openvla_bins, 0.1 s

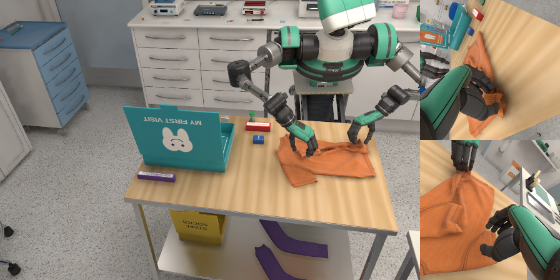R 341 34 1296, 7 79 61, 96 12 -27, 34, tips 15 22 124, 21 71 125, 4 71 125, -12 72 122, -28 73 110. L 606 2 1405, -1 94 33, 98 8 -20, 29, tips 15 -25 124, 21 -69 125, 4 -69 125, -12 -70 122, -28 -72 109. Base. Camera 1739, -6 -79 -62

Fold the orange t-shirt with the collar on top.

128 128 128 128 128 128 90 128 128 128 128 128 128 128 128 128 128 128 128 128 128 128 128 130 129 128 128 128 79 128 128 128 128 128 128 128 128 128 128 128 128 128 128 128 128 128 128
